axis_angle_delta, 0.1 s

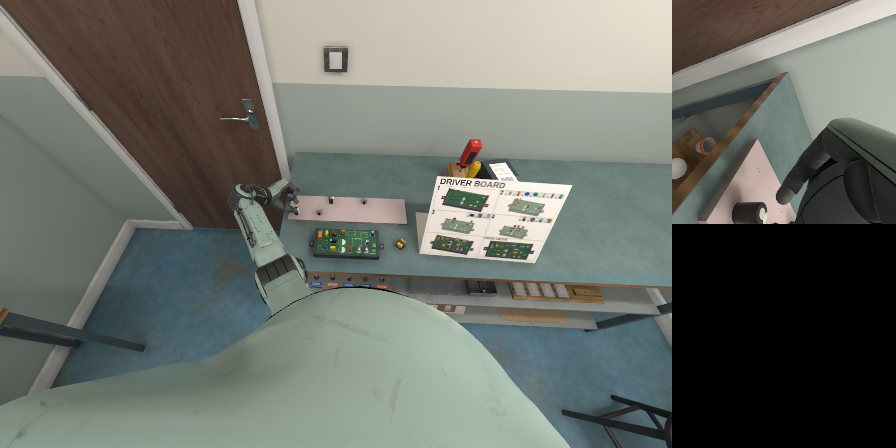R 664 318 69, 13 -56 -82, 98 17 4, 11, tips 19 35 148, 21 77 150, 8 52 89, -13 49 79. Base. Camera 98 16 899, 52 12 -84, 23 -97 0

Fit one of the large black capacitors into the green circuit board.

position: 0.0 0.0 -0.2; gripper: 1.7; thumb: 0.0 -0.4 0.0; index: 0.0 0.4 0.0; middle: 0.0 0.0 0.0; ring: 0.0 0.0 -0.1
base: 0.0 0.0 0.0
